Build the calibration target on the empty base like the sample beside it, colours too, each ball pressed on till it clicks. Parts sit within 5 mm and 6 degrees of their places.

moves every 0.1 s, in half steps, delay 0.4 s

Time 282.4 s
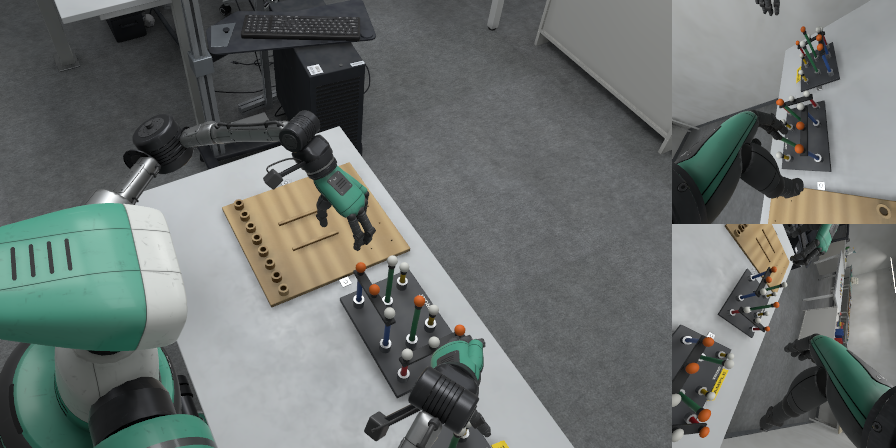C551 R553721350553585496486513598096t515488623i521606624m504606625r487607622l472604602e483697267 L505741445501600501420500560071t515496624i524410625m506411625r490460566l479461559e416726486

L495530507
hold
hold
hold
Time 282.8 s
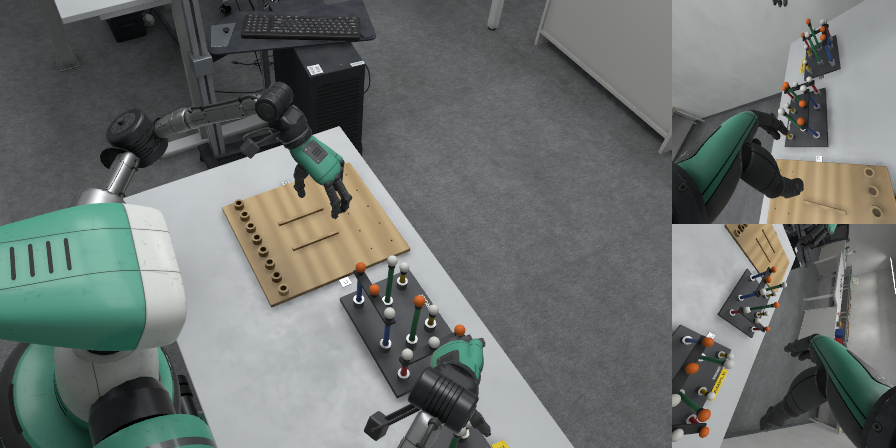C551 R553721350553585496486513598096t515488623i521606624m504606625r487607622l472604602e483697267 L495737459501600501417500556071t515496624i524410625m506411625r490460566l479461559e403725490

hold
hold
hold
hold
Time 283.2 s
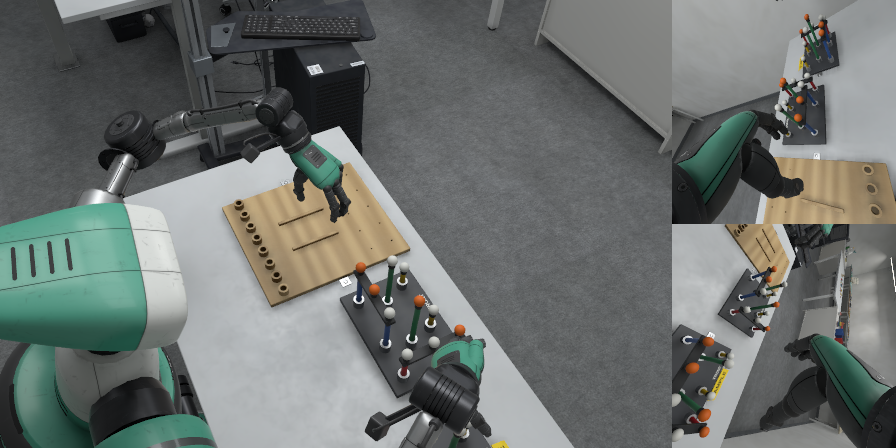C551 R554721350553585496486513598096t515488623i521606624m504606625r487607622l472604602e483697267 L495741460500600501417500556071t515496624i524410625m506411625r490460566l479461559e401727490

hold
hold
hold
hold
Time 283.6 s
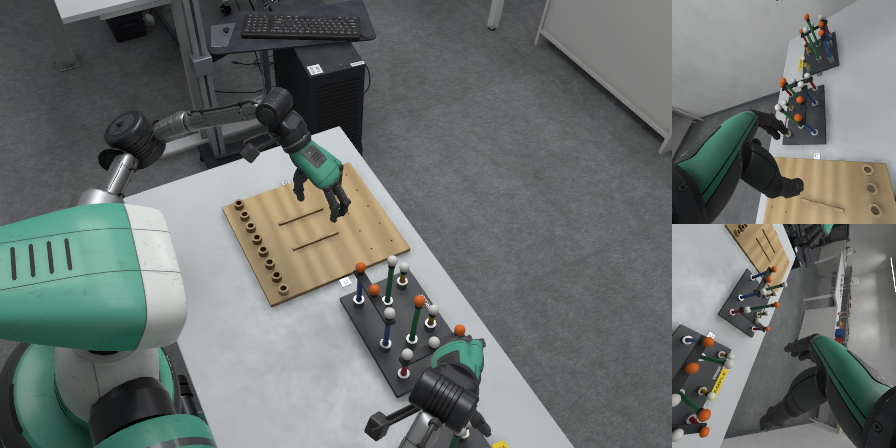C551 R553721350553585496486513598096t515488623i521606624m504606625r487607622l472604602e483697267 L495741460500600501417500556071t515496624i524410625m506411625r490460566l479461559e401726490

hold
hold
hold
hold
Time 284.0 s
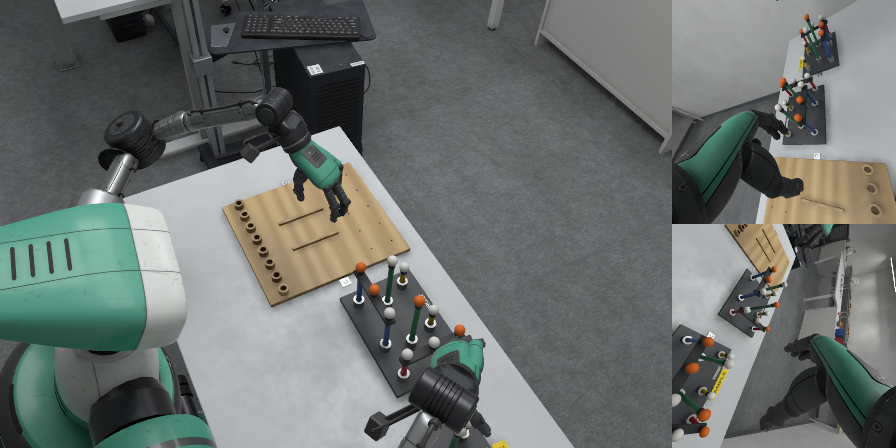C551 R553721350553585496486513598096t515488623i521606624m504606625r487607622l472604602e483697267 L495741460500600501417500556071t515496624i524410625m506411625r490460566l479461559e401726490

done
